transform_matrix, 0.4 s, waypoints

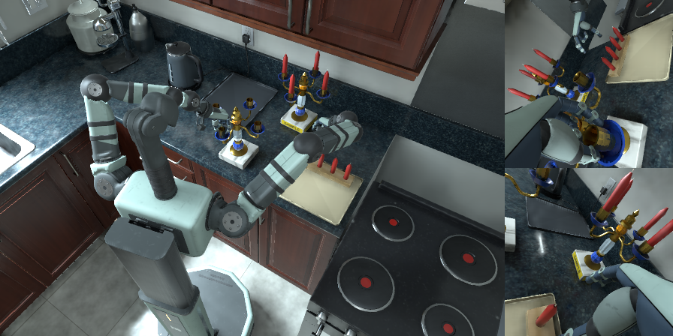R 582 -361 188, -11 23 -97, 90 44 0, 74, tips 12 -4 104, 20 83 105, 5 83 105, -8 34 55. L 437 -12 246, 0 0 -100, -71 70 0, 6, tips -2 -26 105, 26 -52 105, 5 -37 59, -8 -36 52. Base. Camera -417 -447 1212, 58 21 -78, 33 -94 -1
right matrix: -0.420 0.900 -0.115 0.582 0.870 0.436 0.230 -0.361 0.257 -0.003 -0.966 0.188; gripper: 0.074; thumb: 0.012 -0.004 0.104; index: 0.020 0.083 0.105; middle: 0.005 0.083 0.105; ring: -0.008 0.034 0.055
left matrix: -0.704 -0.711 0.004 0.437 -0.711 0.704 0.001 -0.012 -0.003 -0.002 -1.000 0.246; gripper: 0.006; thumb: -0.002 -0.026 0.105; index: 0.026 -0.052 0.105; middle: 0.005 -0.037 0.059; ring: -0.008 -0.036 0.052
base: 0.000 0.000 0.000

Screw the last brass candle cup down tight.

right matrix: -0.420 0.900 -0.115 0.582 0.870 0.435 0.230 -0.362 0.257 -0.004 -0.966 0.187; thumb: 0.012 -0.005 0.105; index: 0.020 0.082 0.105
left matrix: -0.704 -0.710 0.004 0.438 -0.710 0.704 0.000 -0.013 -0.003 -0.003 -1.000 0.246; gripper: 0.018; thumb: 0.006 -0.017 0.104; index: 0.018 -0.061 0.105; middle: 0.005 -0.037 0.058
